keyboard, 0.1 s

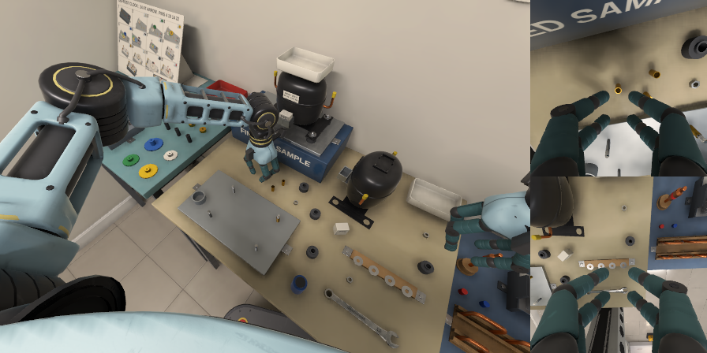R 352 370 126, -1 100 0, 79 1 -62, 24, tips 19 -20 131, 19 20 131, -19 20 131, -19 -20 131. L -11 527 408, 0 100 0, 66 0 -75, 24, tips 19 20 131, 19 -20 131, -19 -20 131, -19 20 131. Base. Camera 1379, 0 80 59, 100 0 0

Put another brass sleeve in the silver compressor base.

R> d18 r8 s7 e3 x1 L> x1
